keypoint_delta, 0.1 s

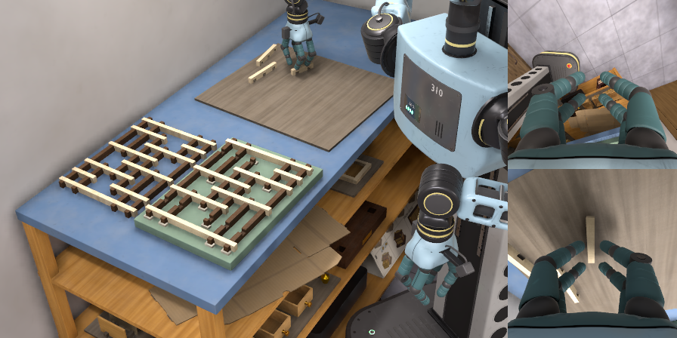R 73 1063 1942, 0 100 0, 55 1 -83, 20, tips 18 -18 131, 19 18 131, -19 18 131, -19 -18 131. L 252 966 915, -1 100 0, -88 -1 -47, 20, tips 19 18 131, 19 -18 131, -19 -18 131, -19 18 131. Base. Camera 1911, -3 60 80, 100 6 0

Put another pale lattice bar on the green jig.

R496512499502500497498500504i500500500m500500500r500500500 L500500500t500499500i500500500m500501500r500500500 B500500500
